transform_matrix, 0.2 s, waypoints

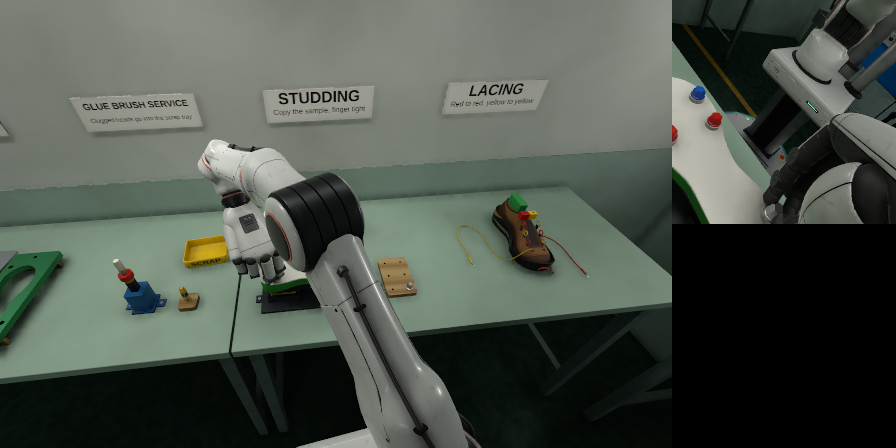R 555 189 143, 0 0 -100, -95 -30 0, 0, tips 14 55 175, 35 79 179, 9 72 176, -14 61 80, -31 59 73. Base. Camera 24 139 761, 73 -17 -67, -22 -97 0
matrix: 0.303 -0.953 0.002 0.555 -0.953 -0.303 -0.004 0.189 0.005 0.000 -1.000 0.143; gripper: 0.000; thumb: 0.014 0.055 0.175; index: 0.035 0.079 0.179; middle: 0.009 0.072 0.176; ring: -0.014 0.061 0.080; little: -0.031 0.059 0.073
base: 0.000 0.000 0.000

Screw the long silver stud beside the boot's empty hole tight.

matrix: 0.297 -0.955 0.001 0.556 -0.955 -0.297 -0.003 0.187 0.003 0.000 -1.000 0.145; gripper: 0.001; index: 0.034 0.081 0.178; middle: 0.009 0.074 0.176; little: -0.030 0.059 0.073
